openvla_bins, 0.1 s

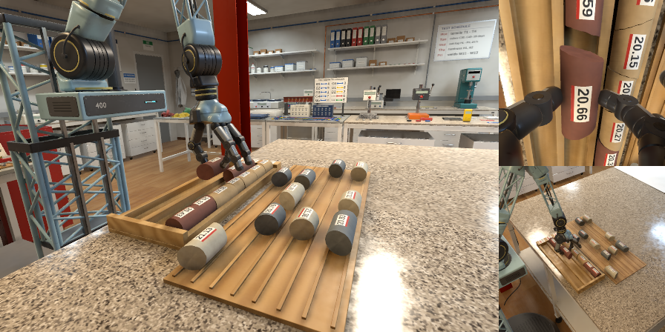R -102 -14 804, 9 97 23, 90 2 -44, 38, tips 0 -34 175, 30 95 176, 0 28 178, -30 96 176. Base. Camera 301, -3 -96 -27

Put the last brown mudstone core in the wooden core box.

130 135 133 128 128 128 40 128 128 128 128 128 128 128 128 128 128 128 128 128 128 128
